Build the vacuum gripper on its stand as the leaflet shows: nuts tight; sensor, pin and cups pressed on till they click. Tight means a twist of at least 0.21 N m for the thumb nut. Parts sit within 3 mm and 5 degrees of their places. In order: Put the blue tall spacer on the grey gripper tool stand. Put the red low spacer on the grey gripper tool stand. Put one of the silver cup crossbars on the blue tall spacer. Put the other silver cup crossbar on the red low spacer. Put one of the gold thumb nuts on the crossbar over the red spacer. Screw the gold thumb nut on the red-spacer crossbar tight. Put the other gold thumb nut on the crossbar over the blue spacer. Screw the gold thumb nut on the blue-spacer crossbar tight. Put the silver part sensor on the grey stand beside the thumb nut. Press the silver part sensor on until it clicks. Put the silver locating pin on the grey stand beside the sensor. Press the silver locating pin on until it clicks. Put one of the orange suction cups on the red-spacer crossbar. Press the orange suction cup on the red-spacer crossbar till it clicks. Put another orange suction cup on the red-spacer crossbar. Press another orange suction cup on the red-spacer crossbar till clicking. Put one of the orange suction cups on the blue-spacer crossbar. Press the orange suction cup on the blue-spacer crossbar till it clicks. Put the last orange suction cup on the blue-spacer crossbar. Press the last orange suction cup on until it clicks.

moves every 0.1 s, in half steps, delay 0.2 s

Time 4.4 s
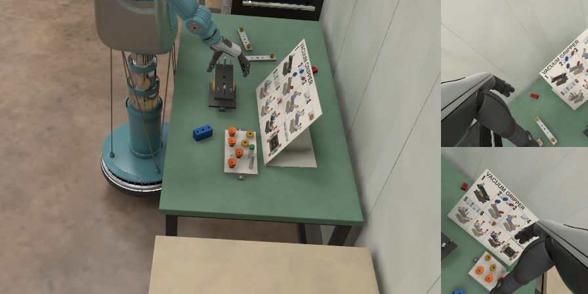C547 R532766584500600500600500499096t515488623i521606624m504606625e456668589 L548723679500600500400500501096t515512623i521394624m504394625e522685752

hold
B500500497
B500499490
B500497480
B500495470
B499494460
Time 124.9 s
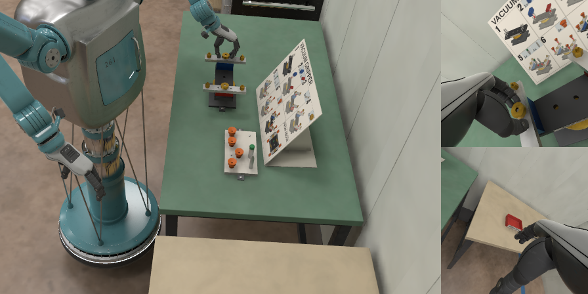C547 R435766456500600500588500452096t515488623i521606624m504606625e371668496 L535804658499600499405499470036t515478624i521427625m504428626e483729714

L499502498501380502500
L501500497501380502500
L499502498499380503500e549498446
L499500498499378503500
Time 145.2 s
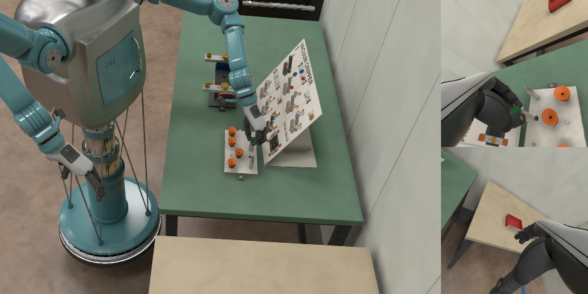C547 R435766456500600500588500452096t515488623i521606624m504606625e371669496 L557816556501600500436500577010t515466624i521442625m504441625e527742640

L475446591
L473454597
L473460600t501492498i499506498
L474464601t501493498i499505498
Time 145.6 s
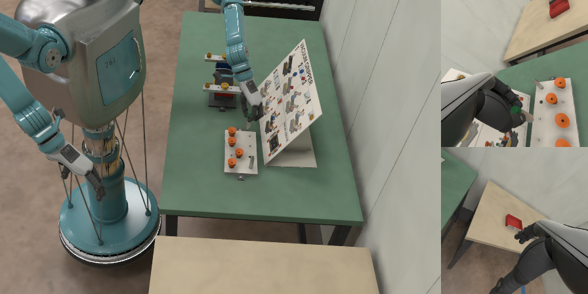C547 R435766456500600500588500452096t515488623i521606624m504606625e371668496 L553803573501600500436501577010t515466623i522442625m504440625e527733658

L472468602
L472472602t502494498
L471476605t502494499i500504499
L472482607
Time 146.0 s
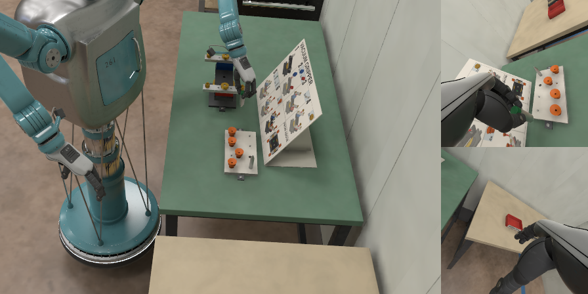C547 R435766456500600500588500452096t515488623i521606624m504606625e371669496 L548796591501600500436501577011t515467624i521442625m504440625e520729680

L472486607i500505499m500502500
L471490605
L471496605t500495499i499504499
L472506607t500497499i499503499m501501499
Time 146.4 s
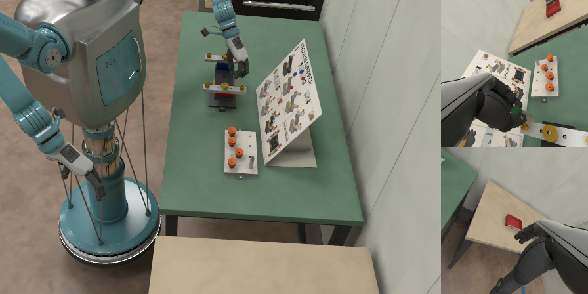C547 R435766456500600500588500452096t515488623i521606624m504606625e371669496 L541791616501600500436501577011t516467624i521442625m504441625e505727700

L474524601t500498499i500502499
L476540590i500501499e420502538
L484552560t500498499m499500500e454504520
L493554532501500502500t500496499i500502499e490502506
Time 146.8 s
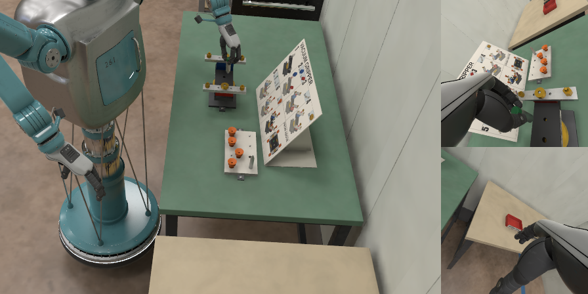C547 R435766456500600500588500452096t515488623i521606624m504606625e371669496 L535794638501600500436501577012t516468624i521442625m504441625e483728714

L499536510t500493499i500504499m500502500e504500500
L499514503t500491498i500506498m501503499e503500501
Le501500502
L500498500t501493498i499505499
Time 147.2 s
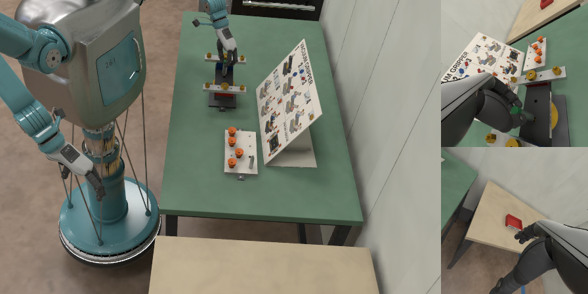C547 R435766456500600500588500452096t515488623i521606624m504606625e371669496 L534803644500600500436500577011t516467624i521441625m504440625e478728716

Lt501496499i499503499m500502499
L501502497501500497500t501497499
L501504497502500496500t500498499i500502499
L501504497502500496500t500498500i500501500m500501500
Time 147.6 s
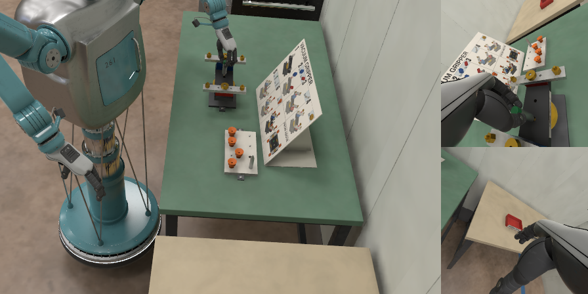C547 R435766456500600500588500452096t515488623i521606624m504606625e371669496 L534803644500600500436500577011t516467624i521442625m504441625e478728716

L499504498502500496500t500497499
Lt500495499i500503500
L500502500t500496499
Lt500497499i500502499
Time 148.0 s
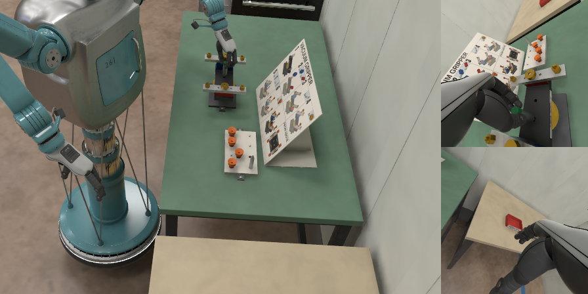C547 R435766456500600500588500452096t515488623i521606624m504606625e371669496 L534804644503600502436500577012t516468624i521441625m504440626e479728716

Lt500498500
Lt500499500i500501499
L499502498
L500504496
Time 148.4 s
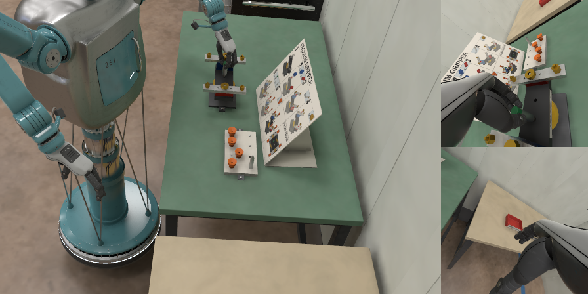C547 R435766456500600500588500452096t515488623i521606624m504606625e371669496 L534804644503600502436500577012t515468624i521442625m504440626e479728716

L501506497i499500500
L500506500
L500510500
L500514500
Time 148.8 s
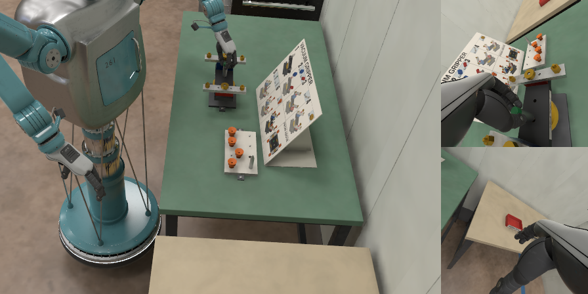C547 R435766456500600500588500452096t515488623i521606624m504606625e371669496 L534805643503600502436501577013t515468625i521442625m504440626e479729715

Lt500499500
hold
hold
L500496500
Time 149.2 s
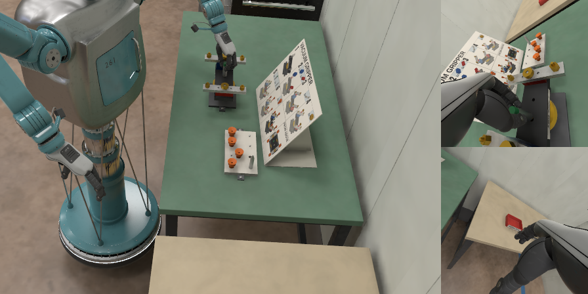C547 R435766456500600500588500452096t515488623i521606624m504606625e371669496 L534807643503600502436500577013t515468625i521441625m504441626e480729715

L500490500
L500484500
L500482500
L500482500
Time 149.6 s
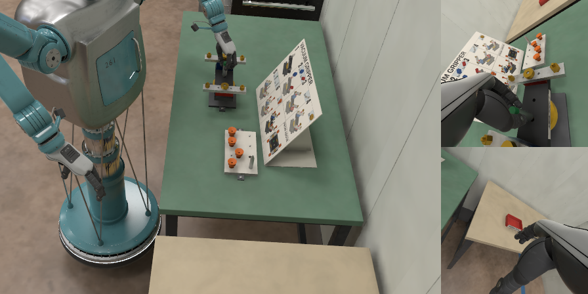C547 R435766456500600500588500452096t515488623i521606624m504606625e371669496 L534806643503600502436500577013t515469625i521441625m504441626e480729715

L500484500
hold
hold
hold
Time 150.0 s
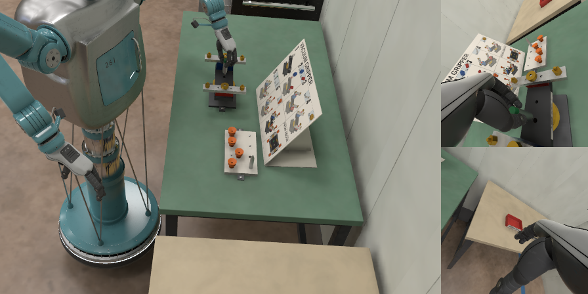C547 R435766456500600500588500452096t515488623i521606624m504606625e371669496 L534802643503600502436501577013t515469625i521441625m504441626e478728716

L500506500503500498500
L501514497508500498500
L501518497509500499500
L502516499506500499500
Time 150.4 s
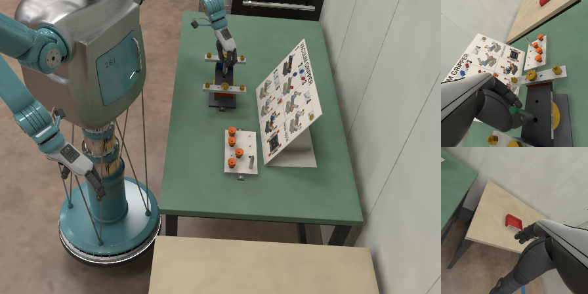C547 R435766456500600500588500452096t515488623i521606624m504606625e371669496 L534803643504600504436500577013t515469625i521441625m504441626e479728716

L500510500504500500500
hold
hold
hold
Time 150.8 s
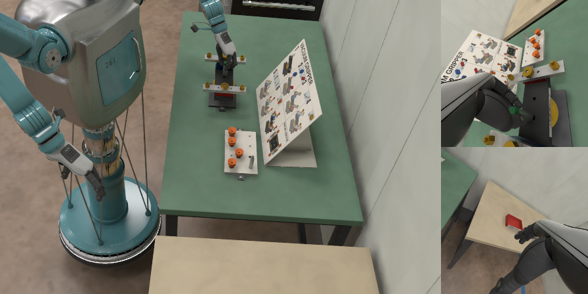C547 R435766456500600500588500452096t515488623i521606624m504606625e371669496 L534806643504600508436497577013t515469625i521441625m504441626e482729715

L500502500
L498506501
L498508501
L500508500
L500510500
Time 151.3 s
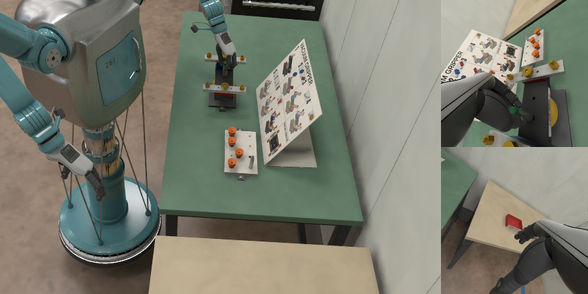C547 R435766456500600500588500452096t515488623i521606624m504606625e371669496 L534806643504600508436496577013t515469625i521441625m504441626e482729715

L499510498
L500508500
hold
hold
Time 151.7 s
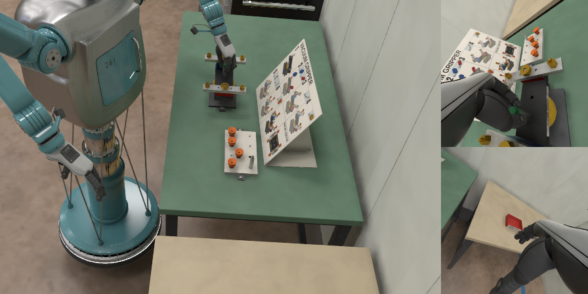C547 R435766456500600500588500452096t515488623i521606624m504606625e371669496 L534808643504600508436496577013t515469625i521441625m504441626e483729714

hold
L500500500t500499500m500501500
Lt499500500m500501500
L498486501t500501500i500499500m500499500
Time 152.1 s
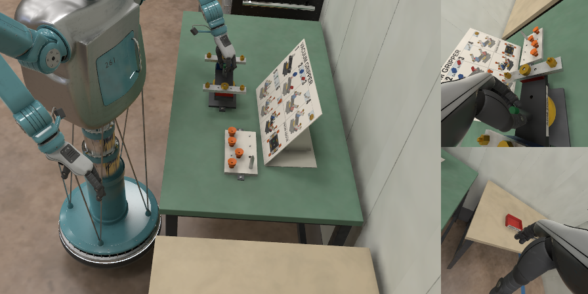C547 R435766456500600500588500452096t515488623i521606624m504606625e371669496 L534809643504600508436496577013t515469625i521441625m504441626e483729714

L499468503t500502500i500498500m500498500
L500462504491500505500t500503500i500497500m500497500e471500510
L501468506483500507500t500503500i500496500m500496500
L503482505487500505500i500496500m500495499
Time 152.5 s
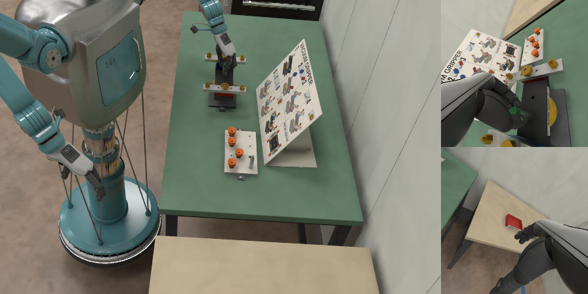C547 R435766456500600500588500452096t515488623i521606624m504606625e371669496 L534806643504600508436496577015t515470625i521440625m504440626e481728715

L501494502t500500499m500497499
Li500498500
hold
Lt500496500i500502500m500502500
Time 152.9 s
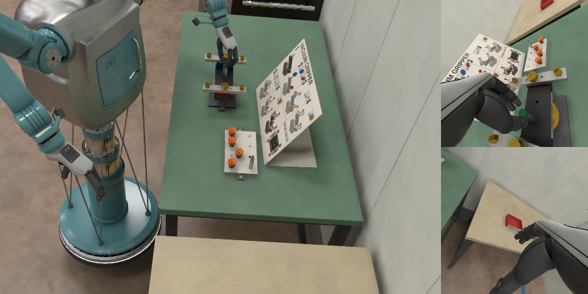C547 R435766456500600500588500452096t515488623i521606624m504606625e371669496 L534801644500600500436500577022t515473625i521436625m504435625e477728716

Lt500495500i500504500m500504500
Lm500504500
Lt500496500i500504500m500505500
Lt500496500i500504500m500505500
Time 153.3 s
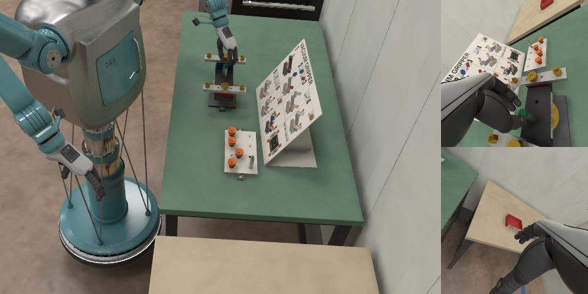C547 R435766456500600500588500452096t515488623i521606624m504606625e371669496 L534801644500600500436500577016t515469624i521438625m504437625e477728716

Li500504500m500505500
Lt500496500i500505500m500505500
Lt500496500i500505500m500505500
Lt500496500i500505500m500505500
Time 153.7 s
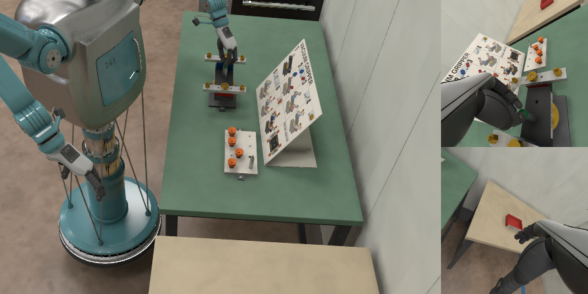C547 R435766456500600500588500452096t515488623i521606624m504606625e371669496 L534801644500600500436500577007t515464624i521442625m504443625e477728716

Lt500496500i500505500m500505500
Lt500496500m500503500
Lt500498499i500502499
Lt501488496i500509497m500504498
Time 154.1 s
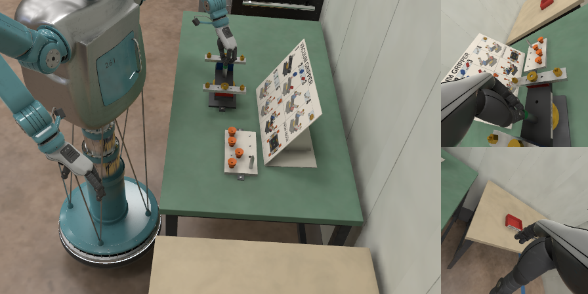C547 R435766456500600500588500452096t515488623i521606624m504606625e371669496 L534801644500600500436500577000t515460624i521448626m504449625e477728716

Lt501485495i499511496m500505498
Lt500494498i500505498m500502499
L500506500t501498499i499503498m501500500
L500510500t501498499i500502499m500499500
L500514500i500503499
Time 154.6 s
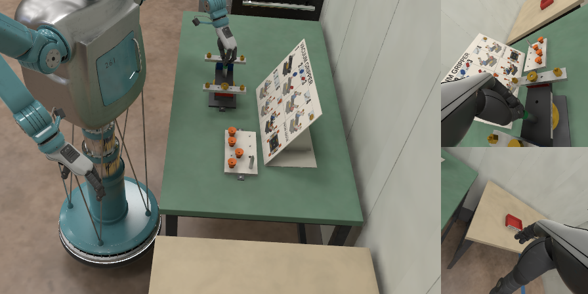C547 R435766456500600500588500452096t515488623i521606624m504606625e371669496 L534801644500600500436500577000t515457624i521449626m504451625e477728716

L498518501
L499524503t500497499
L499528505i500501500
L497528506t501491497i500504499m500502500
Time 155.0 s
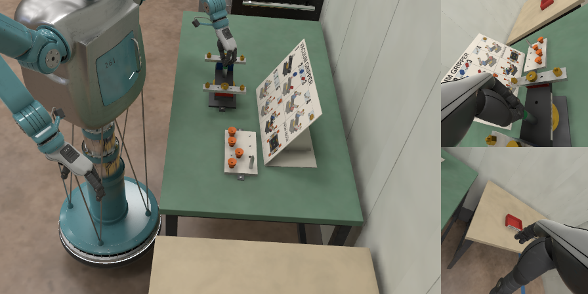C547 R435766456500600500588500452096t515488623i521606624m504606625e371669496 L534803643501600500436501577000t515459624i521450625m504451624e478728716

Lt503479492i499510496m501505498
Lt504469485i498516491m501508496
Li497516491
Lt504469485
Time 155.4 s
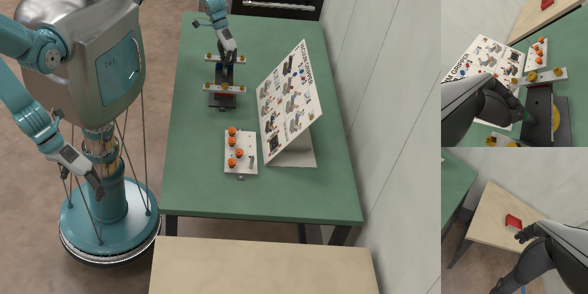C547 R435766456500600500588500452096t515488623i521606624m504606625e371669496 L534803643502600499436502577000t515461624i522453624m504453624e479728716

L497528506
L497526506t504470486i497516492
L497514506t503481492i499507496m500497500
L496498505t501503499i500489501m499483502
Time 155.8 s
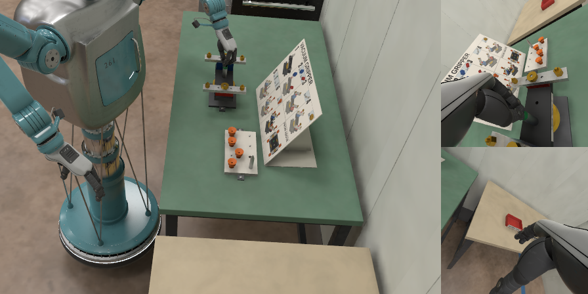C547 R435766456500600500588500452096t515488623i521606624m504606625e371669496 L534803643502600499436502577000t515460624i522453624m505455623e479728716

L497476499t500517500i500479501m500478503
L503456485t500520501m500478502
L510452450t500517501i499484500m500486501
L519462414i499492500
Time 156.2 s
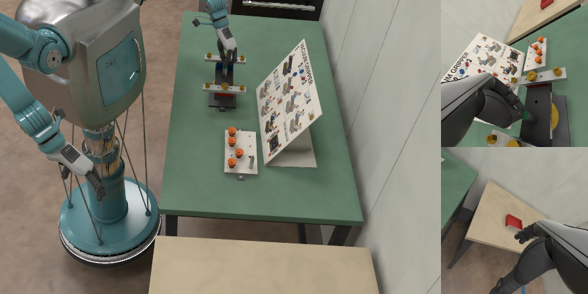C547 R436766456500600500588500452096t515488623i521606624m504606625e371669496 L534801644500600500436500577004t515462623i522444625m504442624e478728716

L525478397
L525488393
L524496391e604492428
L524502391
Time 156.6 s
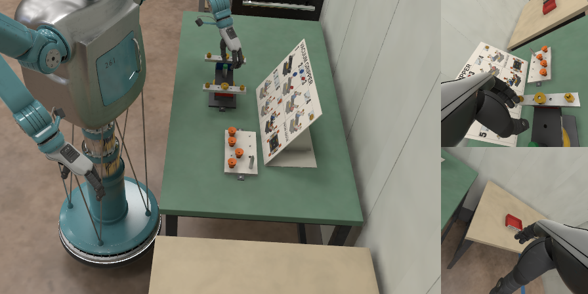C547 R435766456500600500588500452096t515488623i521606624m504606625e371669497 L537793628500600500436500577035t515478624i521428625m504428625e491728710

L525508393
L524512391
L525514393
L523516394
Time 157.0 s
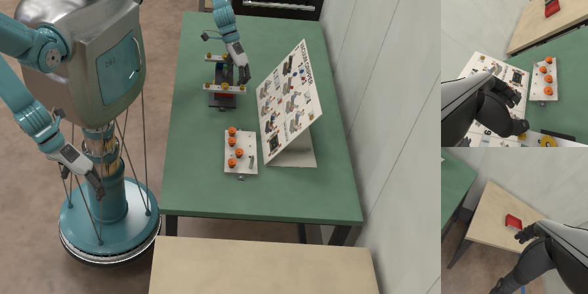C547 R435766456500600500588500452096t515488623i521606624m504606625e371668496 L542793608500600501436500577036t515479624i521428625m504428625e511727693

L523518394e548506396
L523520394
L523524394
L524530395
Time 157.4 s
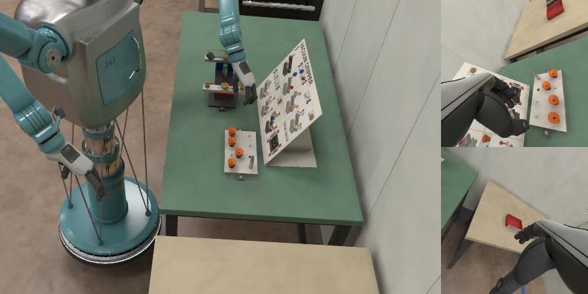C547 R435766456500600500588500452096t515488623i521606624m504606625e371668496 L548797583500600501436499577036t515479624i521428625m504428625e524729671

L525534397
L524538398
L522546404
L521554413
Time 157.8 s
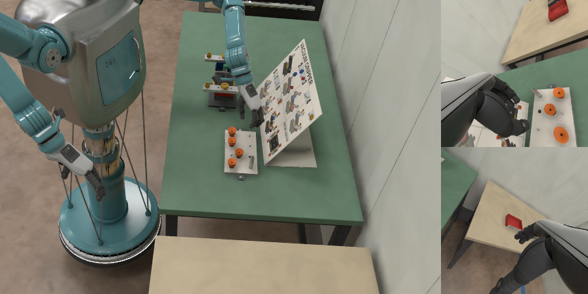C547 R435766456500600500588500452096t515488623i521606624m504606625e371668496 L552802563500600501436499577036t515479624i521428625m504428625e528732648

L516560440
L510558466
L506538490
hold
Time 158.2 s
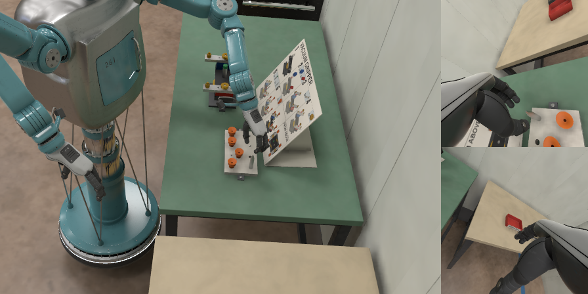C547 R435766456500600500588500452096t515488623i521606624m504606625e371668496 L556811543500600501436499577036t515479624i521428625m504428625e525740628

hold
hold
L503516501t500496500i500502500m500503500
L503530501t500491500i500508500m500509500
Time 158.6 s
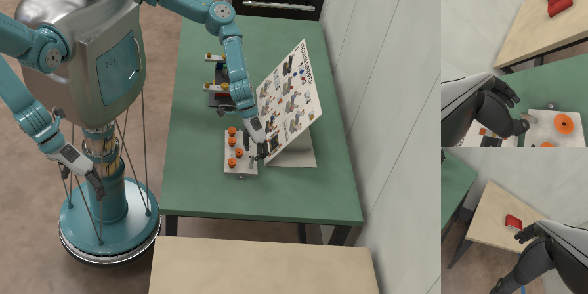C547 R435766456500600500588500452096t515488623i521606624m504606625e371668496 L557818541500600500436500577036t515479624i521428625m504428625e524743625

L501534502t500488500i500512500m500512500
L501530502t500489500i500512500m500511500
L500526500t501493499i500504499m500503499
L500520500t500501500i500502500m500502500
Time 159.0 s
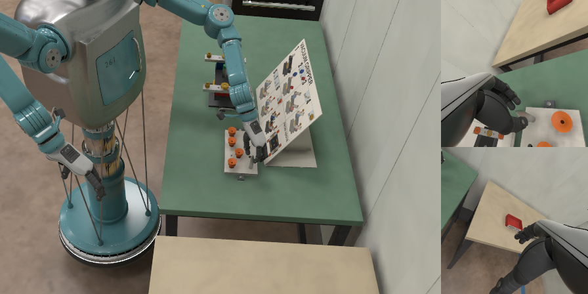C547 R435766456500600500588500452096t515488623i521606624m504606625e371668496 L557823541500600500436500577022t515472624i521435625m504435626e523746624

L500512500t500500499i500501500m500501500
Lt501491497i500508498m500505499
Lt502480493i499514495m500508497
Lt500501501i500501500m500501500
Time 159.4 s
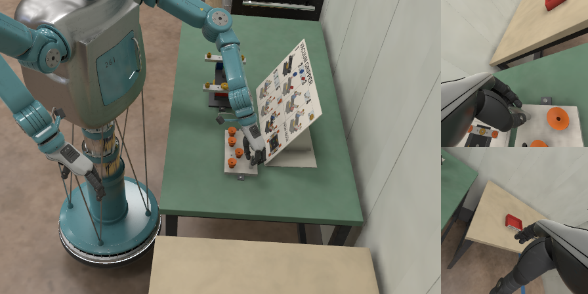C547 R435766456500600500588500452096t515488623i521606624m504606625e371668496 L557827541500600500436500577012t515467624i521440625m504440625e522748623

Lt500494498i499505498m500503498
L500496500t501486495i499510496m501506497
L500480500t501484494
L499458505500498500500t501486495
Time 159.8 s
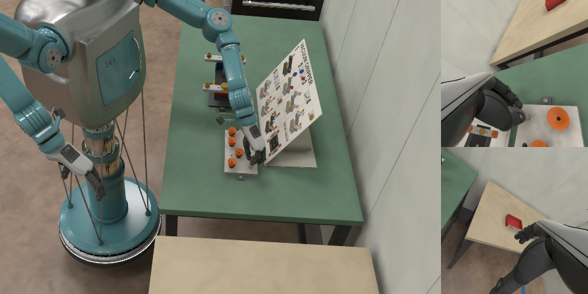C547 R435766456500600500588500452096t515488623i521606624m504606625e371668496 L557827541500600500436500577007t516465624i521443625m504442625e522748623

L494438529500486500500t501488496i500508497m500505498
L487426556500472500500t500489496
L478426585500458500500i500507498
L473434604501448502500t500490497i499506498
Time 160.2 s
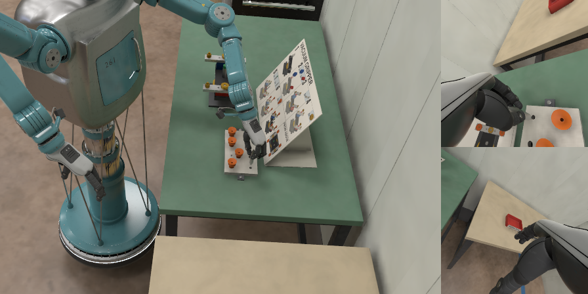C547 R435766456500600500588500452096t515488623i521606624m504606625e371668496 L557821542500600500435500576005t516463623i521444624m504443625e525744627

L472444614501444502500t500491497
L471450617501442502500t500492497i499505498m501504498
L469456620501440502500t500492498m501504499
L470460622501440502500t500493498i500504499
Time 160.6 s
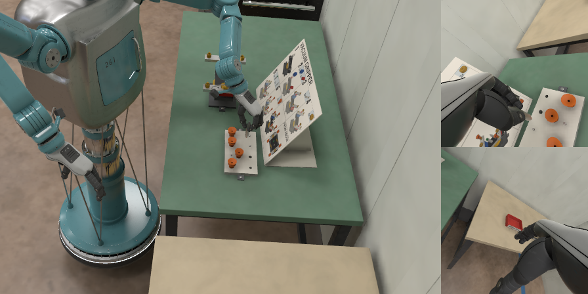C547 R435766456500600500588500452096t515488623i521606624m504606625e371668496 L552805563500600500412501547005t515463623i521444625m504443625e528736646

L469466625503438501500
L469470625503438501500m500504498
L469476625503438501500t500495499i499503499m500503499
L470480627501438502500t500496499i499502499e476488565
